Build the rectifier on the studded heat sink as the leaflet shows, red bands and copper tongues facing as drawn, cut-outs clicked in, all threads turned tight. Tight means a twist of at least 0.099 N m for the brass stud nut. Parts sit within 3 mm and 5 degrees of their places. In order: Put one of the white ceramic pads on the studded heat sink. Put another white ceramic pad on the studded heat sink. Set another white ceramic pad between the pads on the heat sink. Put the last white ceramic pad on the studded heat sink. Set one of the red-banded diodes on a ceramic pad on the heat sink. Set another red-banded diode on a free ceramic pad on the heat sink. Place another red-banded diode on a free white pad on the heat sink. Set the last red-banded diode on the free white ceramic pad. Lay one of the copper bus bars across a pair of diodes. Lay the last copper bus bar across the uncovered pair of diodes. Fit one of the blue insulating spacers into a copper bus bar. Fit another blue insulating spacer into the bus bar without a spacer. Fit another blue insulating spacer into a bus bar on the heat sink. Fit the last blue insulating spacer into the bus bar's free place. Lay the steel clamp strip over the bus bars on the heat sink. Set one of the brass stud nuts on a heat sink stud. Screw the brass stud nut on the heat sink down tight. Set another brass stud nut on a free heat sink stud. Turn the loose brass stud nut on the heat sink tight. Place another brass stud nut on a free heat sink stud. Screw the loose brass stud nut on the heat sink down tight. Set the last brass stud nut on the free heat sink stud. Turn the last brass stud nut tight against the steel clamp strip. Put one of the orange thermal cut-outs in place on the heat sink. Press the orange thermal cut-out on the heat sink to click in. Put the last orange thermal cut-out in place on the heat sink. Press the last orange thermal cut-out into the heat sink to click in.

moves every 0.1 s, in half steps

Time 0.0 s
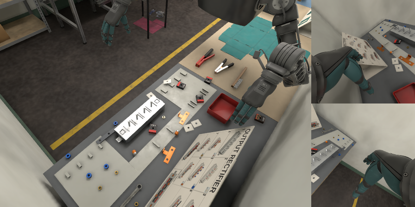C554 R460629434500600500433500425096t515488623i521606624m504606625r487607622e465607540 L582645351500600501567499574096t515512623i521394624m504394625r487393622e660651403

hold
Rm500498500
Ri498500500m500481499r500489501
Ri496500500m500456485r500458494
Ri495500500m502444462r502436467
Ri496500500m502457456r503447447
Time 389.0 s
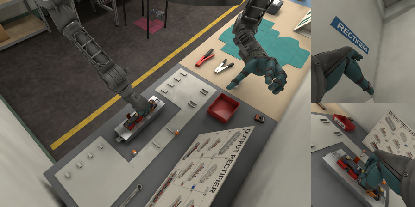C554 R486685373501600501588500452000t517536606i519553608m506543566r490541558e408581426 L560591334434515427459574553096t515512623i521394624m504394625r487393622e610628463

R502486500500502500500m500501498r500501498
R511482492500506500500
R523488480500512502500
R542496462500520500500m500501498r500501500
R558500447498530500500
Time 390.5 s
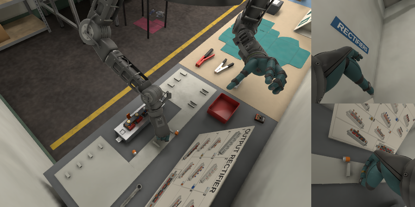C554 R511702349500600500537501407000t517536606i519553608m506545562r490543556e438617426 L560591334434515427459574553096t515512623i521394624m504394625r487393622e610628463

R500510500
R500508500
R500506500
hold
Rt500502499i500497499
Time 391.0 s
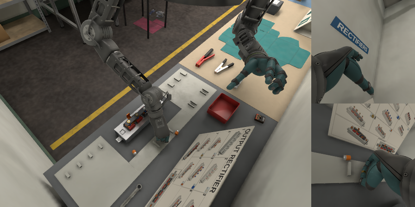C554 R511704349500600500537500407000t517536606i519553608m506545562r490543556e439618426 L560591334434515427459574553096t515512623i521394624m504394625r487393622e610628463

Rt501500500i500500501
Rt500498500i500502500
R500502500t500495502i499505500
Rt499489500i498514500m500499503r500499502
Ri498516500m500499506r500499505
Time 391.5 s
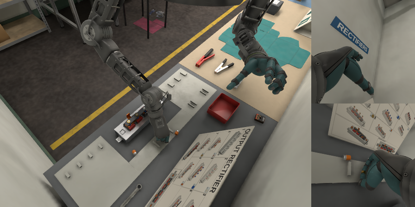C554 R511704349500600500537500407005t517531607i518558608m506545563r490543556e439618426 L560591334434515427459574553096t515512623i521394624m504394625r487393622e610628463

Rt500491499i498514499m500500507r500499505
Rt500497500i499509499m500500506r500499506
Rt501502500i500503500m500500507r500498506
Rt500503500i500497500m500499504r500499504
Rt500505499i501493500m500500499r500500499
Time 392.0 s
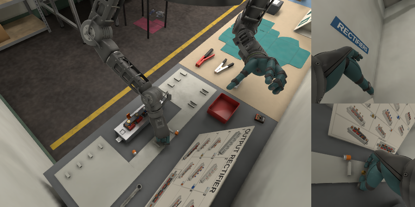C554 R511704349499600500537500407017t517525606i517571607m506544573r490540565e439618426 L560591334434515427459574553096t515512623i521394624m504394625r487393622e610628463

Rm500500497r500500497
Rm500500497r500500497
Rt500502500i500497500m500500497r500500497
Rt500497501i500500501m500500504r500500503
R500498500t500498501i499502501r500500504
